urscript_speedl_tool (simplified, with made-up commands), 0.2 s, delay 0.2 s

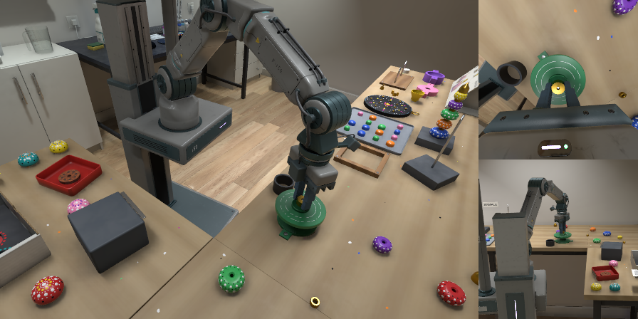R 173 452 457, 0 100 -1, 38 -1 -92, 24. Camera 525, 3 60 80, 100 -6 0

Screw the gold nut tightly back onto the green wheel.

speedl(in_tool([0.004, -0.001, 0.000, 0.01, 0.00, 2.03]), a=5)
rq_move(255)
